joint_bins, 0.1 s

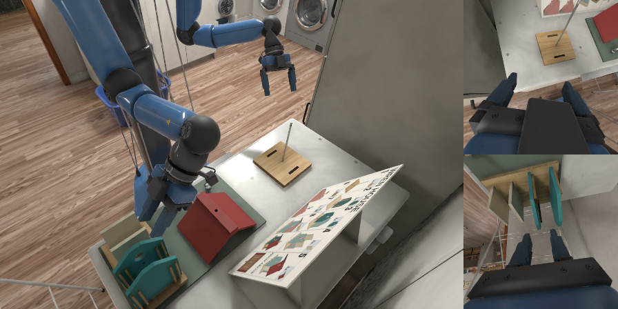R joints 1 28 78 -41 -104 82, 587 -372 1073, -4 -64 -77, 100 -7 0, 38. L joints 31 -14 121 34 -84 -55, 430 279 1022, 57 -30 -76, -47 -88 0, 94. Torso joints 833. Base. Camera 904 -461 1605, -47 49 -74, 71 71 2

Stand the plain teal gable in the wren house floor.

129 132 118 129 133 132 103 128 127 129 128 128 128 255 128 128 128 128
